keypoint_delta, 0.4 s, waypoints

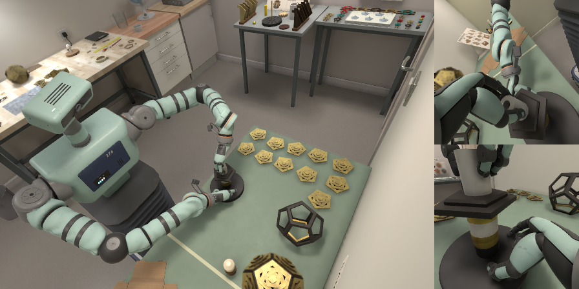R -107 900 562, 9 70 71, 99 -2 -11, 39, tips 16 7 103, 13 80 104, 5 37 62. L -105 776 589, 0 100 -1, 32 1 95, 23, tips 21 -19 104, 18 -55 105, 2 -53 105. Base. Camera 927, -12 73 68, 99 16 0

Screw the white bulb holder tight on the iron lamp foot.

R501506501501500499493502500t495502500i497499500m501500500 L501499499502501506498501498t500503500i499497500m500497500 B500500500
